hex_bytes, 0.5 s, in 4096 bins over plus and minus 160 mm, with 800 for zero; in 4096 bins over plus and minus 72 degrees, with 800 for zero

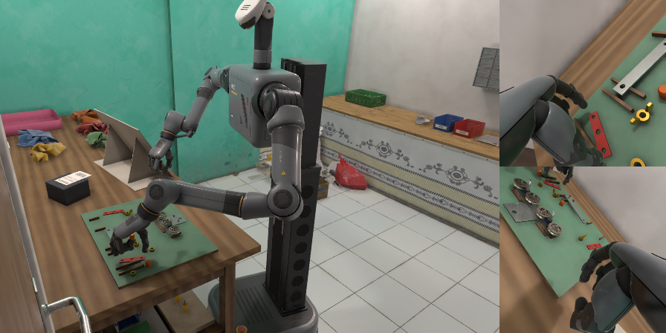R -341 634 1365, 0 100 0, -53 0 -85, 11, tips 17 27 108, 26 65 109, 6 44 75, -13 40 67. L -339 682 901, 0 100 0, 94 0 35, 43, tips 17 -6 124, 27 -87 125, 6 -44 75, -13 -40 66. Base. Camera 1511, 1 40 92, 100 -3 0

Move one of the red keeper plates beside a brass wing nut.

800800800800800800E1A80080080080080080080080080080080080080580985080180180D8AF800800800800800800800800800800800800800800800
